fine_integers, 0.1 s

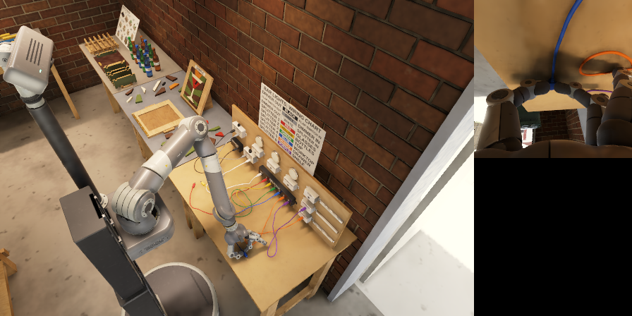R 424 -185 852, 11 -45 -89, 99 5 10, 6, tips 0 -17 158, 30 112 166, 0 12 160, -30 106 170. Base. Camera 19 -713 2280, 38 56 -74, 83 -56 0
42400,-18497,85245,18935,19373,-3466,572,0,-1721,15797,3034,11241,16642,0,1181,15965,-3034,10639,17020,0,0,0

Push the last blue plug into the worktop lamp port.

42273,-18551,85337,18941,19400,-3552,0,0,-721,15297,3034,10490,17112,0,-319,15165,-3034,10339,17220,7,0,0
